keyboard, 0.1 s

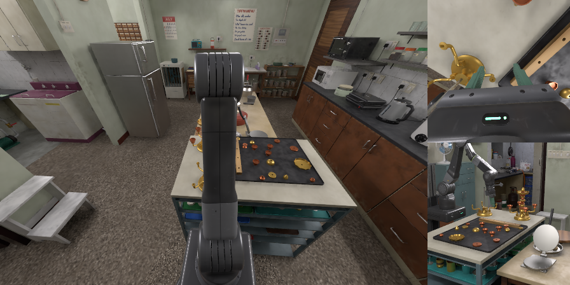R 45 562 607, -8 99 9, 77 1 64, 65. Base. Camera 679, 0 61 79, 100 0 0

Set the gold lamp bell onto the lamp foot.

> d23 f2 w5 i2 e1 j2
